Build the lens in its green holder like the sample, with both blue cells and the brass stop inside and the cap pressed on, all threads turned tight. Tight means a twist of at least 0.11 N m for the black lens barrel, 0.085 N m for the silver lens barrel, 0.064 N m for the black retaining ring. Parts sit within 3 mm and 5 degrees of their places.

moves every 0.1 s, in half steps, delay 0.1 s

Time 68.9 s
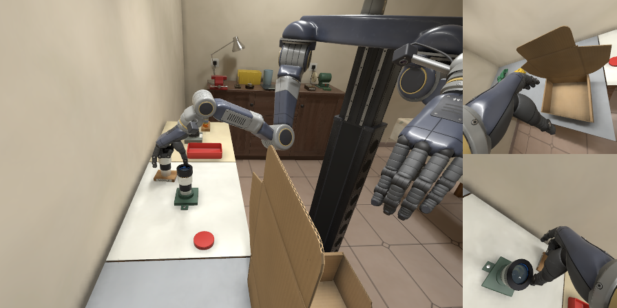C529 R456607421500600500400500492061t505494623i515597625m507544574r490540566l478539560e548589449 L568551323500600500578500562096t515512623i521394624m504394625r487393622l472396602e650548337

R524500474t509500501
R512500468t510504502
R500500465t509507502
R484500470t506509502
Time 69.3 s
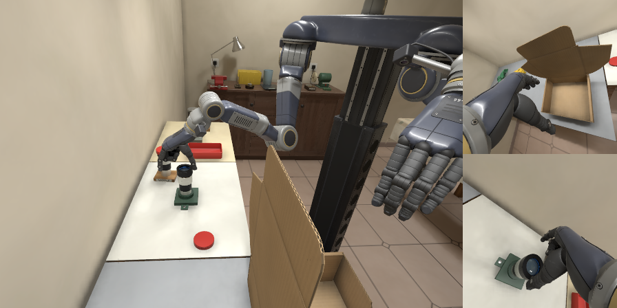C529 R461607415500600501400500491068t512487622i515597625m507544574r490540566l478539560e550590449 L568551323500600500578500562096t515512623i521394624m504394625r487393622l472396602e650548337

R473500479t503510502
R466500493t499509502
R463500505t496508501e481484482
R465500520t493507501
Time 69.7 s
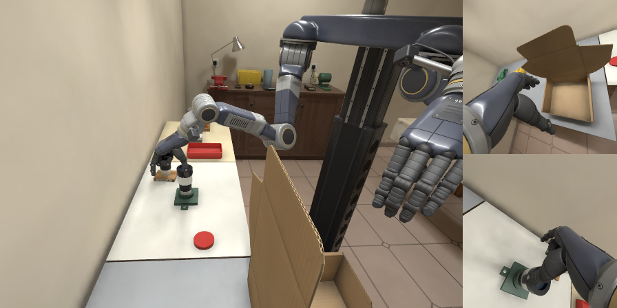C529 R456607409501600500400501492060t523495624i515597625m507544574r490540566l478539560e546585443 L568552323500600500578500562096t515512623i521394624m504394625r487393622l472396602e650548337

R472500532t491504500
R485502541t488501500
R498504545t486495499
R513504540t488490499
